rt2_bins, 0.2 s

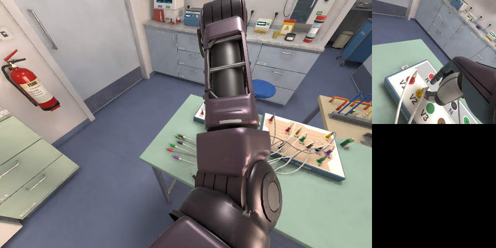R 284 -593 937, 12 6 -99, 48 -88 0, 8, tips 12 25 104, 13 54 105, 6 36 62, -8 34 55, -18 32 50. Base. Head -56 48. Camera 94 -70 1413, 37 -56 -74, -83 -55 0

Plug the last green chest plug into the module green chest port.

0 126 128 139 128 128 129 232 128 128 128 128 128 128 128 128 128 128 128 128 128 128 128 128 128 128 128 128
